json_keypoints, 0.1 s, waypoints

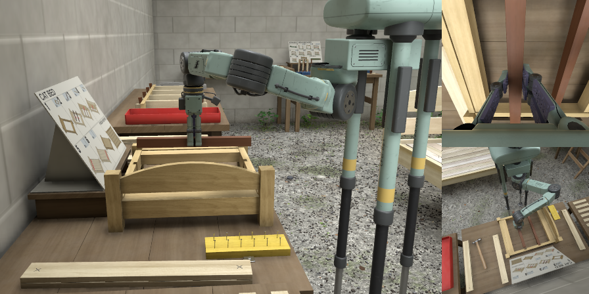R 633 -127 152, 0 0 -100, 0 100 0, 23. Base. Camera 639 1213 489, -7 -96 -26, -100 7 -1
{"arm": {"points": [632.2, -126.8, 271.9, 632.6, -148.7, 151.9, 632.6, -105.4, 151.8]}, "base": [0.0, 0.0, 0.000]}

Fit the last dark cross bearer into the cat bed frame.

{"arm": {"points": [632.5, -115.6, 270.9, 632.5, -130.8, 150.8, 632.5, -99.3, 151.0]}, "base": [0.2, -0.5, 0.000]}
